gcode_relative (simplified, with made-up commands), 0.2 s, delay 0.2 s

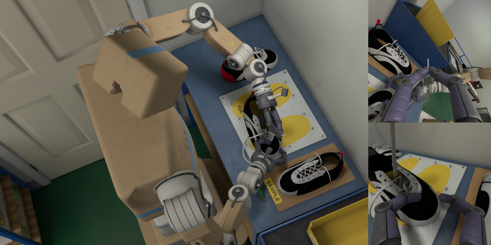R 419 -52 46, 72 52 -46, 53 -84 -13, 32, tips 0 -24 129, 0 25 130. L 407 -77 217, -7 -95 -31, -60 -21 77, 0, tips 0 5 146, 0 -6 148. Base. Camera 51 -580 1660, 5 43 -90, 92 -37 -12

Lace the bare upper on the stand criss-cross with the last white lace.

T1 G91 G1 X-0.5 Y0.4 Z0.7 A0.0 B0.0 C0.0 S34.5
